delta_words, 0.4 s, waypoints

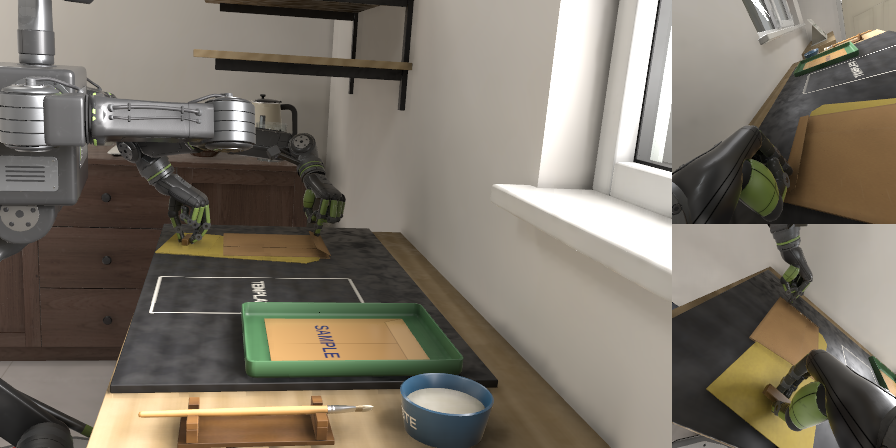R -290 382 1470, 0 100 0, 100 0 8, 8, tips 15 32 125, 18 55 125, 5 54 125, -10 43 56, -22 42 51. L -19 377 1570, -5 96 -29, -64 19 74, 0, tips 21 -44 80, 17 -48 125, 6 -44 74, -10 -40 66, -22 -39 60. Base. Camera 413, 1 22 97, 100 -6 0

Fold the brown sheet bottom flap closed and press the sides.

R right 2 cw 6 close 8t503525490i502484493m501494497r500500500l500500500 L left 5 down 16 tipaway 1 tipleft 1t501500500i499500500m500500501r500500500l500501501 B500500500
